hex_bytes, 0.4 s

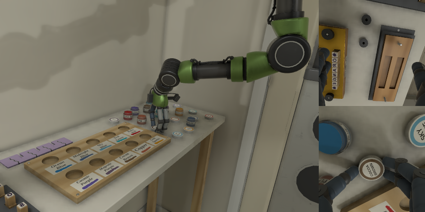R 20 361 848, 1 100 -1, 45 -1 -89, 37, tips 0 -29 145, 12 25 147, -12 25 147. L -460 260 159, 10 99 3, 86 -7 -50, 126, tips 0 75 145, 12 -74 147, -12 -74 147. Base. Camera 378, 3 31 95, 100 -8 0

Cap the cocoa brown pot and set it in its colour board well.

81F7A265780A7F5839D6E8008517E38007CC7EA8007CB7EA800800800800800800000800800800800800800800800800800800800
